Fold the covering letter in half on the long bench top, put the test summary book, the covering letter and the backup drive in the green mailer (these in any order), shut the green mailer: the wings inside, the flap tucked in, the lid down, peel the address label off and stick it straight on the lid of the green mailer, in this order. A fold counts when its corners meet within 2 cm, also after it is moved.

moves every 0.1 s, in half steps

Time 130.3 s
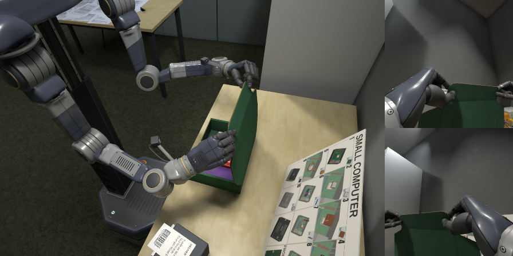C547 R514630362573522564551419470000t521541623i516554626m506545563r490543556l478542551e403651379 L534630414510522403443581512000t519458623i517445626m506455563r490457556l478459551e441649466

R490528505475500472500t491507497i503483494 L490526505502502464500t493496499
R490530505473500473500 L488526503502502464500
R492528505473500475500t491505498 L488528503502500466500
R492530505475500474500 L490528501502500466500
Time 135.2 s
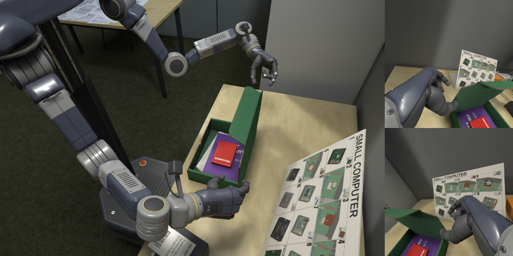C547 R512643334534553577593492464028t515517624i515576625m506544574r490540566l478539559e418640356 L552643436473553420407508537027t515482624i515424625m507457574r490460566l478461559e470637469

L504498500
hold
hold
hold
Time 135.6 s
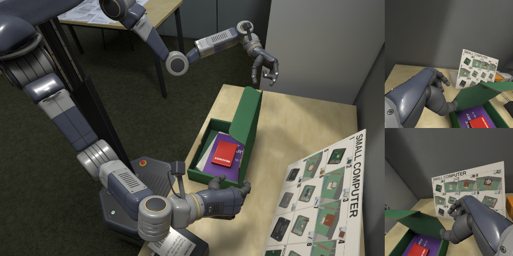C547 R513643334534553578593495464028t515517624i515576625m506544574r490540566l478539559e419639355 L553643436471553420407505537027t515482624i515424625m507457574r490460566l478461559e471636469

hold
hold
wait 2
R508504515500500504500t500503500i500497500 L496504482502500504500t500497500i500503500l501500500
R519512528501500510500t500507499i501493499m500500498r500500498l501500499 L496512464505500508500t501493499i501507499m500500498r500500498l501500499
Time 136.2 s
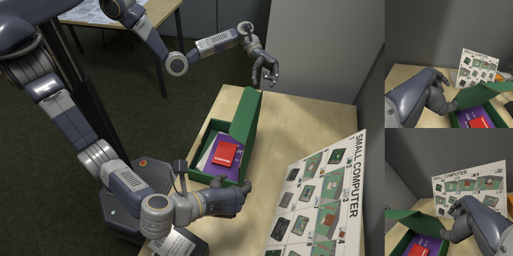C547 R514643335533553578593496464027t515518624i515576625m506544574r490540566l478539559e419639356 L553643434471553421407504537026t515482624i515424625m507457574r490460566l478461559e471636468

R522516536499500508500t500501500i500499500m500500501r500501500l501500500 L492516459505500506500t500499500i500501500m499500500r499500500l501500500
R516514539496500502500t500505500i500495500m500499500r500500499 L486514463504500500500t500496500i500504500r500500499
R512514539496500500500t500501501i500498501m500500501r500500501l500500501 L482514464t500500501i500501501m500500501r500500501l500500501
R510512537t500502500i500497500 L483514468502498500500t500499500i500502500
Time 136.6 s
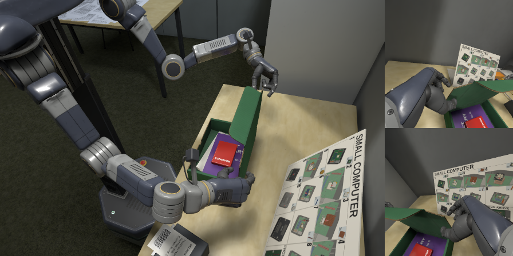C547 R518648343531556577593499464019t515523624i515570626m507543574r490540566l479539559e419641359 L550648425470555422407501537019t515477624i515429626m506457574r490460566l479461559e468638466

R506508523t500507499i501492499m500500498r500500499l500500499 L488508479502500500500t501493499i501508499m500500499r500500499l500500499
Rt500502499i500497499m499500500r499500500l501500500 Lt500499500i500502500m500500501r500500501l500501500
R498500500t500505499i500494499m500500499r500500499l500500499 Lt500495499i500506499m500500499r500500499l500500499
Rt499501501i499498501m500500502r500500501l500500501 Lt499501500i499500500m500500501r500500501l500500501
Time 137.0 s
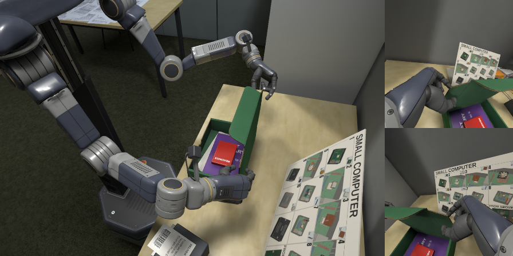C547 R519648345531556577593499464013t515526623i516566625m506543573r490540565l479539559e419641360 L550649423470556423407501537014t516474624i516433625m506457574r490460566l479461559e466639465

Lt500496499i500505499m500500499r500500499l500499499
Rt500502501i500497501 Lt500498501i500503501m500500501r500500501l500500501
Rt500504500i501494500
Rt500505500i501493500 Lt500498501i500503501
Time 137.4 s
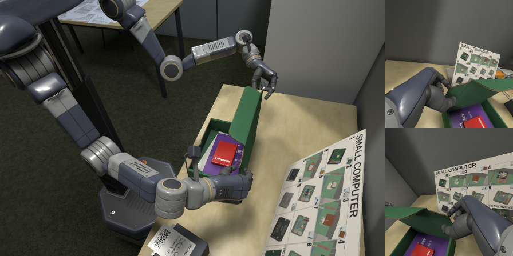C547 R519648345531556577593499464007t515530624i516561626m506543575r490540566l479539560e419641360 L550648423470556423407501537009t515471624i516437626m506457574r490460566l478461560e466639465

Rt500505500i501493500 Lt499496500i500506500
Rt500505500i500493500 Lt499495500i500506500l501500500
Rt500505500i501493499 Lt500495500i501507500
Rt500505500 Lt500496500i501506500
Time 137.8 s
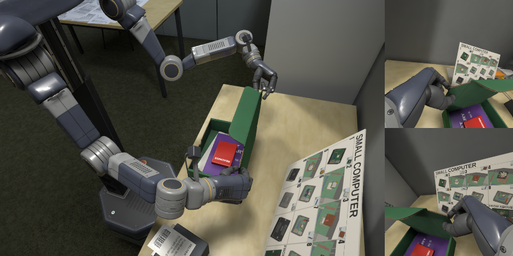C547 R519648345531556577593499464000t515536625i516553626m506543575r490540566l479539560e419641360 L550648423470556423407501537001t515466624i516444626m506457574r490460566l479461560e466639465

Rt500505500 Lt500496500i501507499
Rt500501500 Lt500496500
Rt501505498i501494498m500500499r500500499l500500499 Lt500496500
Rt501510496i502489496m500500497r500500497l500500497 Lt500499500i500501500
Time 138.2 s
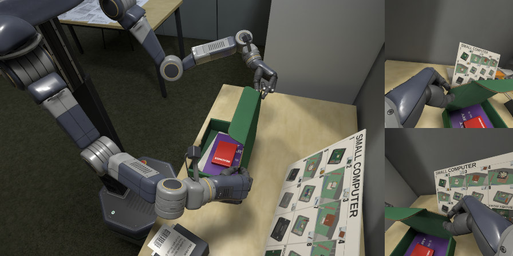C547 R519648345531556577593499464000t515537625i517552626m506543574r490540566l479539560e419641360 L550648423470556423407501537000t515463625i517448626m506457574r490460566l479461560e466639465

Rt501513495i502486494l501500497 Lt501495498i501506498m500500499r500500499l500500499
Rt501512496i502487495m500500497r500500497 Lt501490497i502511496m500500497r500500497l500500497
Ri502487495m500500497r500500497l501501497 Lt501487495i502514494
R496498500498502500500m500500497 L498498500500496500500i502512495m500500497r500500497
R492498505498516500500m500500497r500500497 L492498503500484500500i502513495m500500497r500500497l501499497
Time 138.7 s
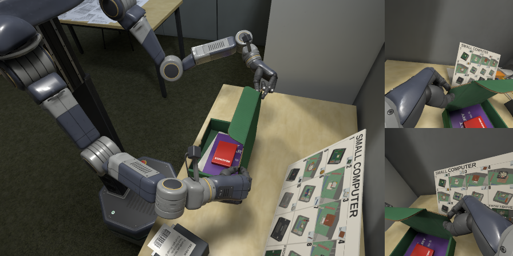C547 R519649345531556577593499463000t515538624i517551625m506543570r490540561l479540555e419642361 L550649423471556422407501536000t515462624i517449625m506457571r490460563l479461557e466639465

R487498507500528500500m500500497r500500497l500500498 L484498506500472500500m500500497r500500497
R483498510502534500500 L481498506500466500500m500500497r500500497
R483498512500536500500m500500497r500501497l500500498 L480500504498464500500m500500497r500500497l500500498
R485498512500536500500 L482500502498464500500
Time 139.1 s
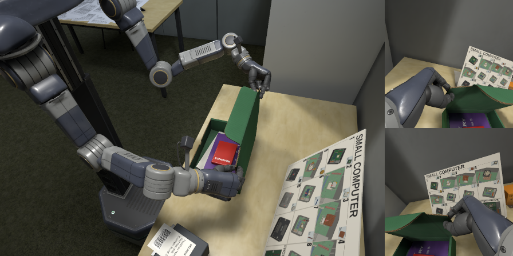C547 R517649346548556567581499442000t514538624i517551625m506544566r490540558l479540553e410648369 L547649424490556418401501513000t514461624i517449625m506457567r490460560l479460554e453646465

R487500513500534500500m500500497l500501498 L482500500500466500500m500500497r500499497l500500498
R489500515500534500500 L482500498500466500500
R490498519502534500500t504511496m500501498r499501499l500501499 L481500496500464500500
R490498521502534498500 L479498492500464500500t504489497m500499498r499499499l500499499
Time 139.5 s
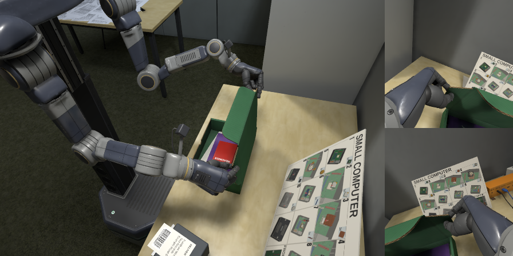C547 R515649347563556554566499425000t513539624i517551626m506544564r490541557l478541551e402651377 L545649424509556418401501489000t513461623i517449626m506457565r490459557l479460552e440650468

R492498523500534498500 L479498490498466500500
R495498527500534500500t505509497m500501500r500502499l500501500 L478498486498466500500
R497498528500534500500 L480498482500466500500t505491497m500499499r500498499l500499499
R497498530500534500500 L480498478500466500500
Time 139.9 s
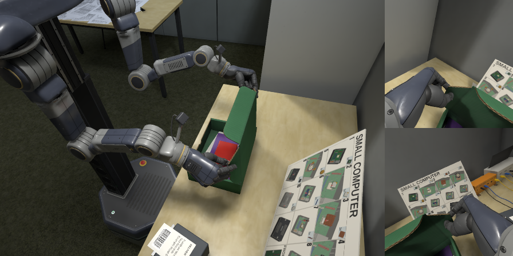C547 R513649349576556533540499409000t513541623i517553626m506545563r490543556l478542551e396653383 L542648424533556424408500460000t513459623i516447626m506456563r490458557l478459551e431652472

R499498532500534500500 L477498476500466500500
R499498534500534498500 L477498476498466500500e483500490
R500498536500534498500 L477500476498466500500
R504500540502534500500 L477500468500466500500
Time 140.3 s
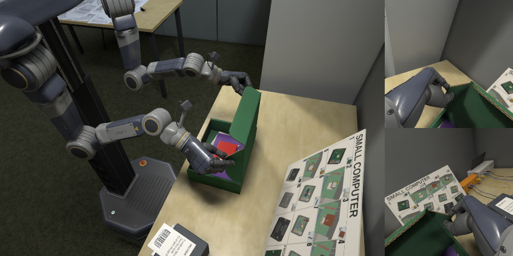C547 R513648354582555512515499401000t515540623i517553626m506545563r490543556l478542551e395653384 L539648421552555435422500438000t514460623i516447626m506455562r490457556l478458551e427652471

R506498542502532500500t503506499i501488496 L476498466500468500500t502494498i502512496
R503498528t500502499i500496499 L484498478t501498499i501504499
R497500510498500500500t499501499i500501500 L491500493500498500500t499500500i500499500
R492500503498494500500t499499499i501502500 L494500503500506500500t499501500i500498500
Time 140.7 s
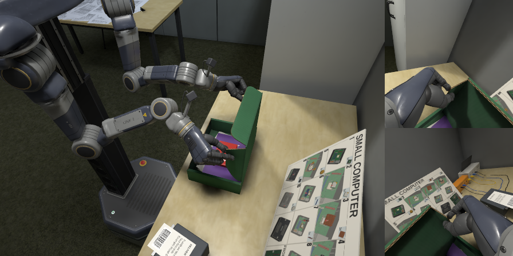C547 R513648358584555501501499400000t515538624i516554626m506545563r490543556l478542551e398653385 L537648418561555443431500427000t515461624i516446626m506455562r490457556l478458551e427652468

R492500499500492500500t499502499i501499500 L495500507500510500500t499499500i500501500
R492502497500490502500t499500500i500500499 L497502508500510500500t500500499i500499500
R491502495500490502500t500498500i500506500 L497502510502510500500t500502499i499496500
R482500486500486504500t500486501i498516499m500499505r500499502l500500502 L496500524504514504500t500512500i499488497m500500502r500501504l500501503
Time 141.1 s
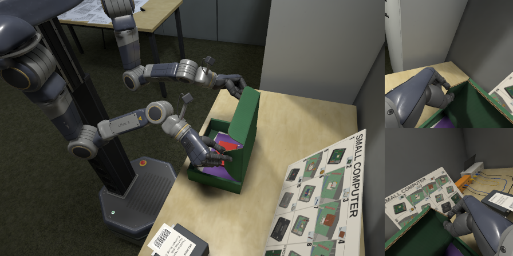C547 R511648357583555506507499400000t515538623i517556627m506545563r490543556l478542551e395653385 L536648420557555439427501432000t514462623i516442627m506455562r490457556l478458551e426652472

R473500475499482506500t500495501i498508498r500497503l501498505 L498500540505518506500t500504501i499494498r500502504
R468498467499480508500t500489501i497517496m500498507r500498506l500499504 L499498548507520505500t500510501i499488496m500501507r500501503l501503504
R468496465499480508500t500498500i499502498r500499503l501497504 L501496546507520505500i500493499m500503506r500503504l501501504
R480494458497480508500t500492500i500505500m500499504r500500502l501499504 L512496543506518503500t501508500i500494500m500501507l500500503
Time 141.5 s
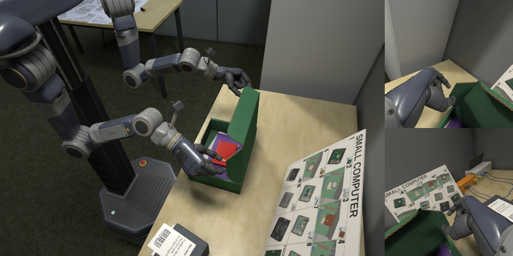C547 R506648352579559516520500402013t515528624i515570625m507543569r490541560l478541555e390653385 L536648427547559435419501442011t514470624i515432624m506456567r490459560l478460554e426653476

R493496450497482506500r500500502l501499503 L526498542506518503500t501506500i500498502m500500505r500502503l500500503
R503498447498484504500m500500502 L536498539504516504500m500499504r500500502
R505498449498486504500m500500502r500500502l500500502 L538496534504514502500
R501498468498490504500r500500502 L522496522504510500500r500499502l501500502
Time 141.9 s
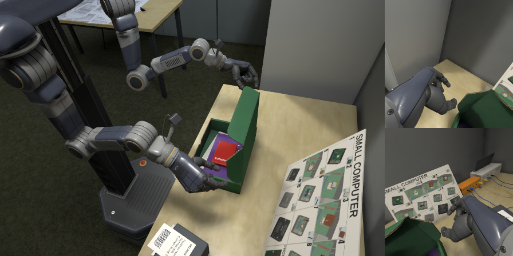C547 R505648340573563526534499406020t515522624i515572625m507543573r490541563l479539559e395653383 L543648436536563431411500454020t515477624i515428625m507457573r490461564l478461558e431652471

Rm500501502r500500502 L505498508502504500500
Rr500500502
Lr500499501
Rr500499501 L498498500
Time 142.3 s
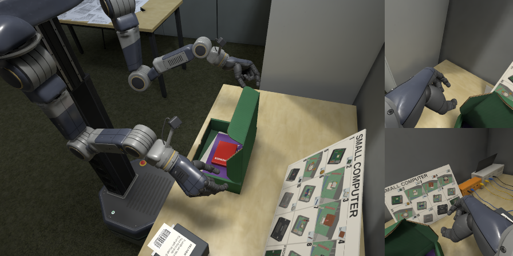C547 R505648339572564527535499406020t515522624i515572625m507543574r490541565l478539560e396653383 L543648437535564431411501455020t515478624i515428625m507456574r490460565l479461559e432652470

hold
L500498500
R500498502
hold
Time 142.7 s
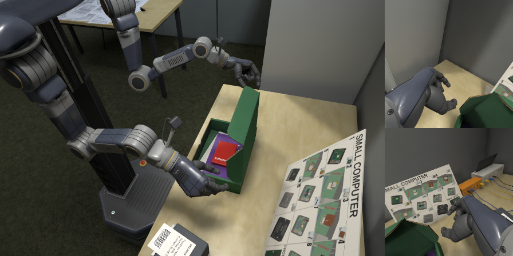C547 R505648339572564527535499406020t515522624i515572625m507544574r490540566l478539560e396653383 L544648437535564431411501455020t515478624i515428625m507456574r490460566l479461560e432652470

hold
hold
R496500500500500498500 L496500500500500498500
R498500500 L498500500
R516498496500500498500 L513498491498500498500
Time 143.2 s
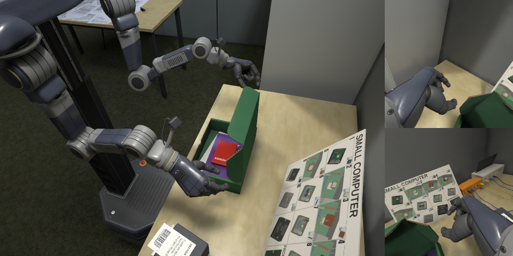C547 R505648339573563527535499406020t515522624i515572625m507544574r490540566l478539560e396653383 L543648437535564431411501455020t515478624i515428625m507456574r490460566l479461560e431652470

R536496494 L530496481
R544498496 L536498474
R540498502 L527498473
R526496515 L509498473
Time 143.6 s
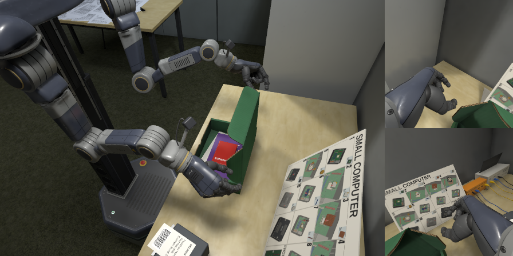C547 R514648339573563527536499407020t515522624i515572625m507544574r490540566l478539560e403651380 L551648431535563431411501455020t515478624i515428625m507456574r490460566l479461560e437650464

R511496527500502498500 L491496475500498500500
R497498528500506500500 L478498482500494500500
R487498527500508500500 L473498489500492500500
R485500528500508500500t501500500 L471500491500492500500
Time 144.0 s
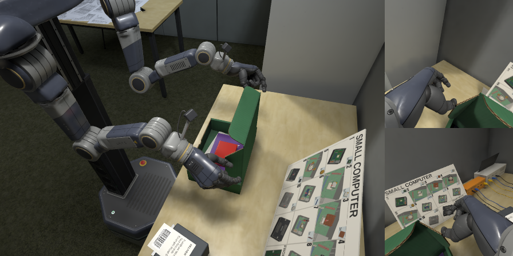C547 R514648344574563524531499405020t514523624i515572625m507544574r490540566l478539560e402652382 L546647427538563433413501451019t515477624i515428625m507456574r490460566l479461560e434650464

R489500527 L473500489
R493500527500498500500t501499500 L476500484500502500500
R499498526498490500500 L482498482500510500500t500502501
R507498525498480500500t501498500 L488498477502522500500
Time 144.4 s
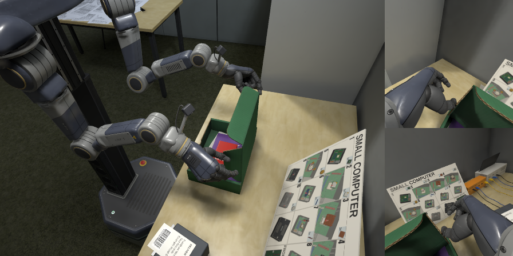C547 R513648350573563526535498406018t514525624i515572625m507544574r490540566l478539560e399652383 L542648424536563431411501455018t514475624i515428625m507456574r490460566l479461560e432651467

R514496523498472500500 L495496474502530498500t501503501
R520494520494466503500t502496501 L501494472504532498500
R522492516492464503500t502495501 L505494473508534497500t502505501e529490473
R517492512490466503500t503494501 L506492479512534495500t502506501
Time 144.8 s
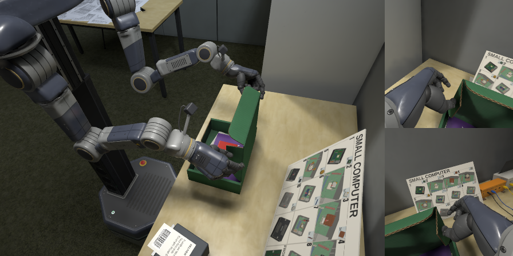C547 R517647354563566540557495418017t514525624i515572625m507544574r490540566l478539560e403651380 L542647418519566427402505478018t513475624i515428625m507456574r490460566l479461560e436650464

R511492509488466503500t503493501 L503494486512534495500t503506501
R509492507486466503500 L501494490512534495500
R509492507484466504500t504494501 L501494490513534493500t504505500
R507494509484466502500 L501494490513534491500t504505500
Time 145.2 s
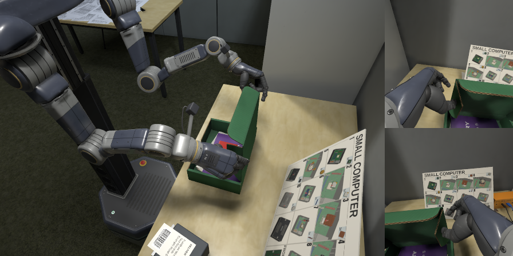C547 R519646355550573547576489436021t513521624i515572625m507544574r490540566l478539560e409650376 L543646416505573431401511505021t513478624i515428625m507456574r490460566l479461560e444648461

R507496509484468502500t505496501 L501494490513532491500
R507496509484468502500 L499494490513532491500t504503500
R505496508484468502500 L497496492513532489500
R503496508484468500500t504499501 L495496492511532489500t504501500
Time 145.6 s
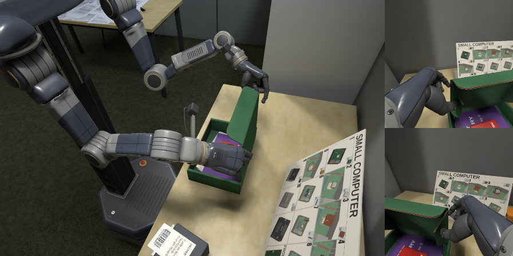C547 R520646356537579549589484458024t515519625i515572625m507544574r490540566l478539560e414647371 L542645414495579439406517530023t515481624i515428625m507456574r490460566l479461560e451645459

R501496508482470498500t503500500 L495496492511530489500t504500501
R501496510482470498500t503501500 L495496492513530487500t504499501
R499496510482470498500t503502500 L493496493512530485500
R499498510482470498500t502502500 L493498493511530485500t503498500
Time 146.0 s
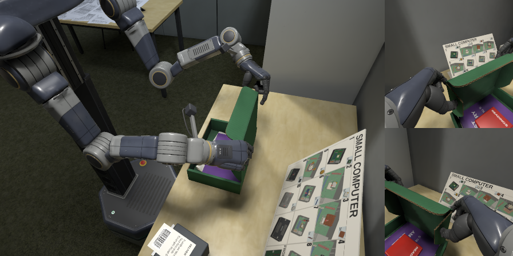C547 R520645358527585545596478483023t516520625i515572625m507544574r490540566l478539560e418644367 L541645413490585448418522553023t516480625i515428625m507456574r490460566l479461560e457642459

R501498510482472498500t502502500 L493498495511528487500
R499498508490482499500t502503500 L496498496507518491500t502498500
Lt502498500
hold
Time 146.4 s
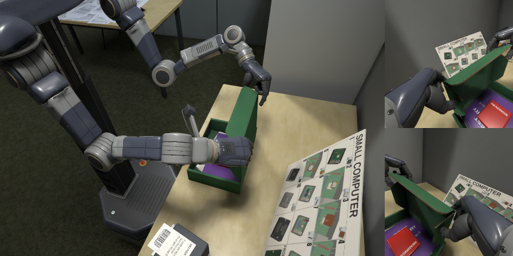C547 R520645359523588542597477496021t516521625i515572625m507544574r490540566l478539560e420643365 L541645413489588453426524562021t516479625i515428625m507456574r490460566l479461560e460641459

Lt501498500
R496500502500500498500t501502499 L494500501t501497499
R483504508497500490500 L481506506495500492500
R467510515494502481500t501502499 L465510512492500483500
R458512518492502477500 L455512517492498477500
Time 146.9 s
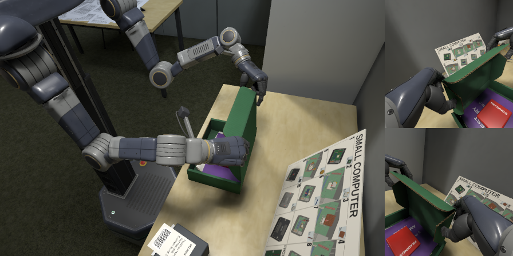C547 R517646360529587540595470497019t515523624i515572625m507544574r490540566l478539560e415646368 L538646414494587451428530562019t515476624i515428625m507456574r490460566l479461560e455644462

R456514519492502479500 L455514517492498477500
R459518516494502483500 L459518516492500483500t501501501
R463522516494500484500t501502500i500497500 L463522514493500487500i500501500
R465524516495500486500t501506499i501493499m500500498r500501498l501500498 L465524514495500486500t502501501
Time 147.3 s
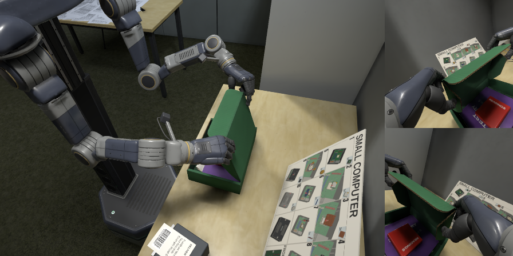C547 R510649363540585535591458498019t515524624i515572625m507544574r490540566l478539560e402651376 L531649416506585447432542560019t515477624i515428625m507456574r490460566l479461560e441650469

R465526514497500488500t501510499i501489498m500500497r500500497 L465526514495500488500
R469528513497500488500t501508499i501491498m500500497l501500497 L469526511495500488500i500502500
R473530511497500490500t502506499m500500497r500500497 L473528509495500490500t502500500
R475532511497500490500t502503500i500496500m500500497r500500497l500500497 L475528509497500490500
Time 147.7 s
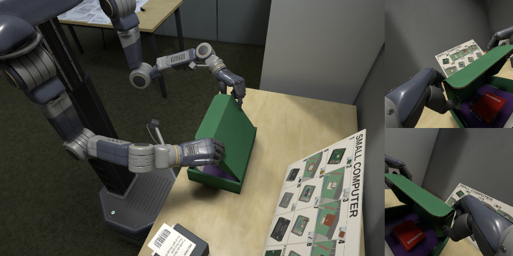C547 R503655366549581532586449500014t514527624i515569624m507544571r490540563l479539557e392653382 L524655419514581443437551558020t515478625i515428626m507456574r490460566l479461560e431653477

R477530508497500492500t502501500i500498500m500500497r500500497 L477526508497500490500
R484520506498502496500t502500500i500499500m500500497r500501498 L484516504
Rt502499500i500499500m500500499r500501500l500501499 Li500502500
R498504502500500500500t502499500i500500501m500500501r500501501l500501501 L498500500
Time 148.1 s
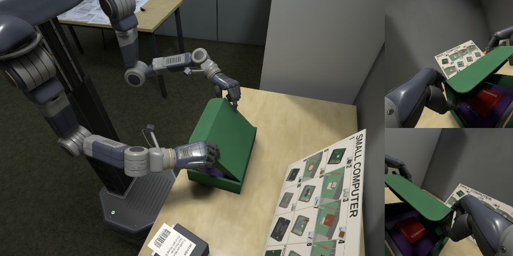C547 R500659367552580530584445500016t514526624i515569625m507544568r490540560l479539555e387653386 L521659420517580442439555557021t514479625i515428626m507456574r490460566l479461560e425653481

R498502502m500500502r500500502l500500502
Rt502499501i500501500m500500503r500500503 Lt503498499i501502499
Ri500500499l500499502
Rm500500502
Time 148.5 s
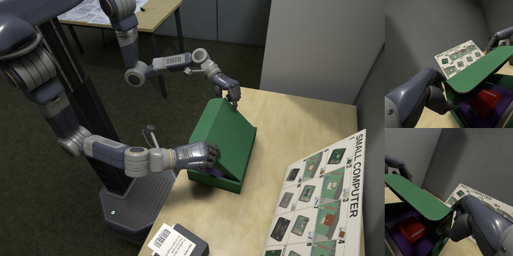C547 R500659367552580531584445500018t514524624i515571625m507544571r490541563l478539557e387653386 L521659420517580442439555557021t515479624i515429625m507456574r490460566l479461560e425653481

Rt502499500m500500502r500500501
R498500502498498500500t501500500 Lt503498500
R498498500494492503500m500500499 L505494508508512503500t502499500i500501500
R498498498488484505500t500499500i500501500r500500499 L512488515519522508500t501501500i500498500
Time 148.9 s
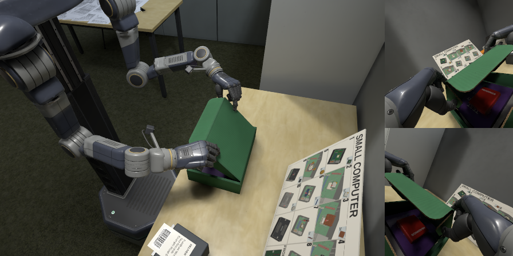C547 R499659367550581530584447506019t513524624i515572625m507544571r490541564l478539558e388653385 L521658422513583445442551563021t515479624i516429625m507456574r490460566l479461560e428653479

R500498496486480505500t500498500i500502500 L510478515522520514500t500503500i500496500
R500498496486478505500i500501500 L503472514520510520500t500505500i500494500
R500496496484478506500 L495468511521500526500
R500496496484478506500t501499500 L491464509521494528500t500504500i500496500
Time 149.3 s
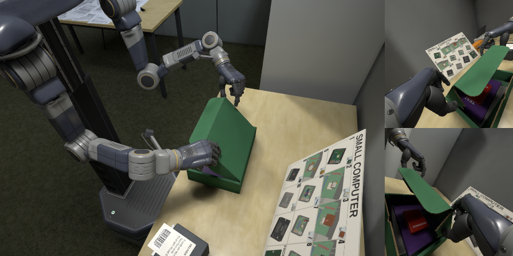C547 R499659365541587528584452525022t513522624i515575625m507544571r491541563l478539558e395653380 L521653424495591458439530573029t515484624i516423625m507456574r490460566l479461560e441651471

L491462509521490528500t500503500e549480465
R498498500498496502500 L491464507521490528500t500503500i500496500
R498500500 L485472495523492528500
Ri501498500 L482480486525492526500t500503500
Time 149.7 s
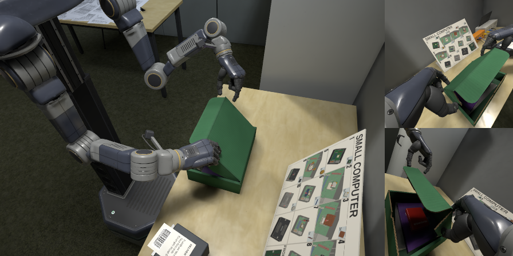C547 R499659365539588528584454530023t514521624i515575625m507544571r491541563l478539558e398652378 L518647425478594473430504571034t515487624i516419625m507456574r490460566l479461560e451646464

L477488474527492523500
L474494464528492521500i499499500
Ri501497500 L471498451522494516500
L467502435513498509500
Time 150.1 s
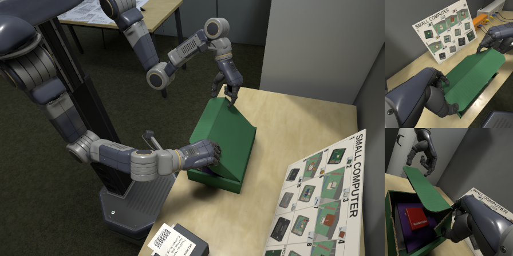C547 R500659365539588528584454530023t514521624i515575625m507544571r491541563l478539558e398652378 L512646417466593488427482566036t515488624i515418625m507456574r490460566l479461560e455642458

L466504423506500503500
Ri500496500 L465506417
L468508421
L473510432
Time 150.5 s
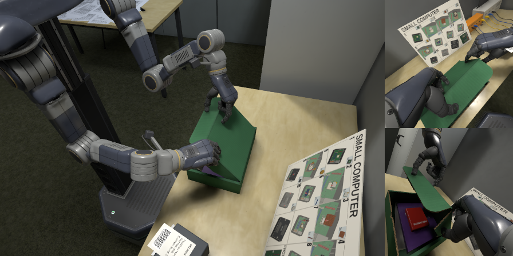C547 R499659365539588528584454529023t514521624i515575626m507544571r491541563l478539558e398652378 L506647399466593490427480566036t515488624i515418625m507456574r490460566l479461560e452642453

L486514459498500498500
L499518486498498496500
Ri500496499 L504520502495494490500
L504516504494492484500
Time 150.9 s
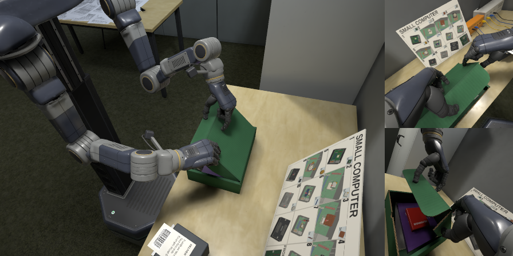C547 R499659365539588528584454530022t514521624i515573625m507544571r491541563l478539558e398652378 L505651396470595487425485564038t516491624i515418625m507456574r490460566l479461560e450643454

L506514503494490483500
L508514501494488483500i500504500
L506512503494490483500i500505500
Ri501499500 L502512504495494486500t499498500i500505500
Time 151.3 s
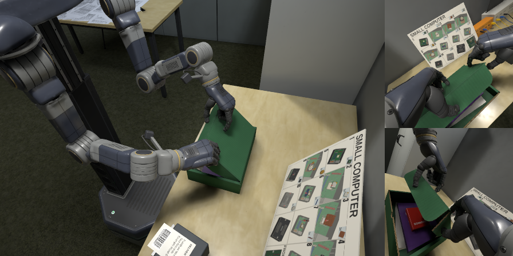C547 R499659365539588528584454530021t514521624i515572625m507544571r491541563l478539558e398652378 L507653395482597482420496559038t516492624i515421625m507456574r490460566l479461560e444647458

Ri501500500 L500510504495496488500t499498500i500505500
Rt500499500i500501500m500500501r500500501 L500510504495496488500i501505500
Rt501499500m500500502r500500502l500500501 Lt499498500i501505500
Ri499501500m500500503 Li500504500
